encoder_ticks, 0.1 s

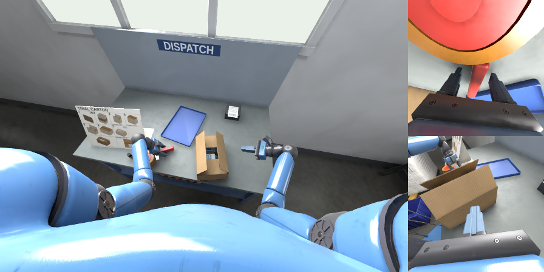R joints 24 5 93 62 -101 92, 483 -184 180, 22 84 -49, 97 -26 0, 0. L joints 29 12 72 25 -87 -96, 490 334 27, 17 -39 -90, 91 41 0, 62. Torso joints 740. Base. Camera 99 8 892, 53 6 -84, 11 -99 0
2321,2101,3102,2748,893,3096,0,2377,2185,2870,2335,1059,951,62,740,0,0,2048

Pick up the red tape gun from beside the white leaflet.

2321,2101,3101,2748,893,3095,0,2374,2185,2855,2331,1078,952,22,740,0,0,2048
